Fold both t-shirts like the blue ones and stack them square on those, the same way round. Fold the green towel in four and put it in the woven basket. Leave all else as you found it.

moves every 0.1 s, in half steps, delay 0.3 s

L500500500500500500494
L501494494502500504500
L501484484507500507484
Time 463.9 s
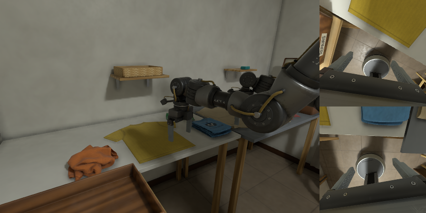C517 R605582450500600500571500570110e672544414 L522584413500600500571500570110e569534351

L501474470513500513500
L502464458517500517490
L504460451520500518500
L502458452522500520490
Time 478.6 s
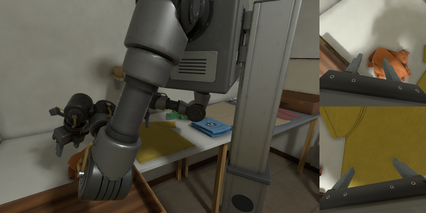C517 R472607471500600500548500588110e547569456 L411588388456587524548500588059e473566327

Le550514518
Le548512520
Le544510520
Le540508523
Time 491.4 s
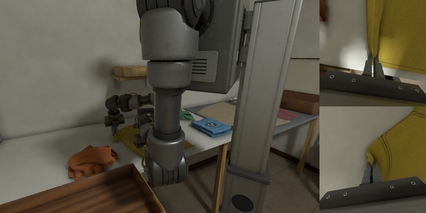C517 R430618480492599512587501549004e511553465 L484618420500600500587500549006e503571345

hold
hold
R506484505506502501500 L502498500
R513464509510502503500 L502490500
R517452513513500507500 L504486502502500498495
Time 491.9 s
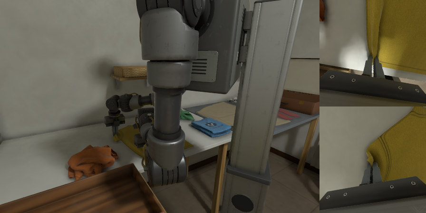C517 R431618480492599512587501549004e511553465 L485618420500600500587500549006e503571345

R523450512513500507500 L506484503
R529456514513500507500 L508486503502500498500
R529460516513500507500 L508488503
R534466519512500505500 L508490505502500498500
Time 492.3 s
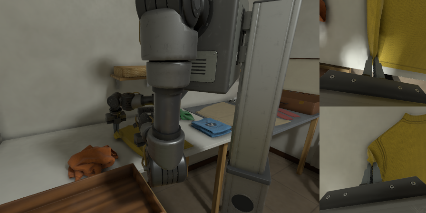C517 R433611482489598519587500549004e518557469 L485616420501600501587499549005e504571345

R536468521512500505500 L508490505
R540472523510500505500 L508492505502500498500
R542480522508500505500 L508494505
R544486524506500503500 L510494505504500498500
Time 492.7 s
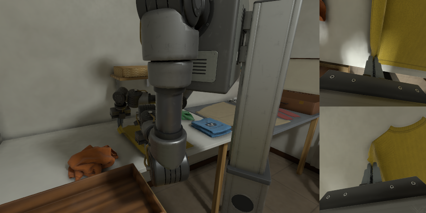C517 R440603485485595527587500549004e526559477 L487614421502600502587497548003e505571346

R544490526 L510494505
R544496524 L510498505
R544502524 L510500505502500500500
R544510524 L511500507502500498500
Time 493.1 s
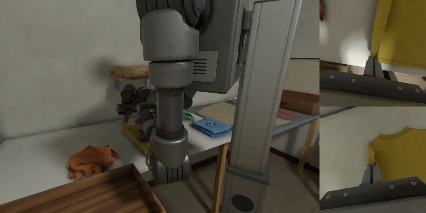C517 R448599490482593533587500549004e535561484 L489613422504600504587495548003e507571346

R542514524 L510500505502498498500
R542520522 L510504505502498498500
R538526523 L510506503502500498500
R536532521 L508508503
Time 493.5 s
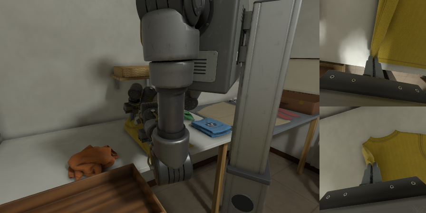C517 R457600495482593532587500549004e544563486 L491612424504600505587494548003e508571347

R532536519 L506508503502500498500
R529538516 L506510503
R525542512 L506510503502500498500
R519544510 L504510502
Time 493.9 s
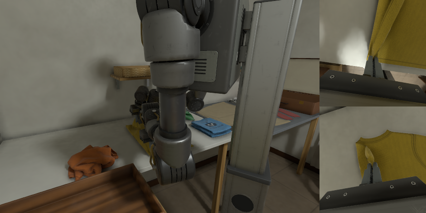C517 R465605500482593532587500549004e553565485 L493614424505600506587492549003e509571347

R515542509 L504510502504500498500
R508528503 L502508502
hold
hold
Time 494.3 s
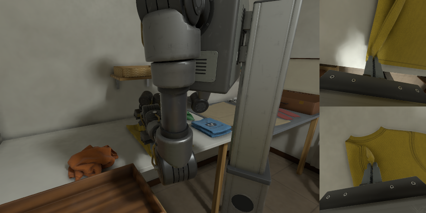C517 R470614502482593532587500549004e557566483 L494616425506600507587491548003e510571347

hold
hold
R502500502500500500510 L504502502500500500510
R504500504500500500522 L508502503500500500521
R504500504 L510502505
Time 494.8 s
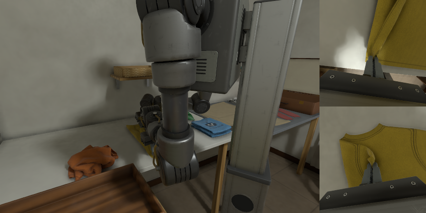C517 R471616502482593533587500549004e558566483 L494616425507599508587490548003e511571347

R504498502500500500520 L515500507500500500509
R502494500 L521500512504500496500
R504486498500500500508 L525500516509500493500
R506476496 L534500519511500491500
